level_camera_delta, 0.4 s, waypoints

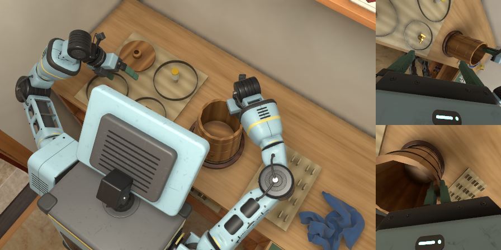R 201 1177 510, 5 100 1, 96 -5 26, 10. L -233 1076 615, 49 87 -3, 84 -48 -27, 110. Base. Camera 2292, 0 93 37, 100 0 0

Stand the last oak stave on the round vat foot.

R500515500500500500490 L500500500 B500500500
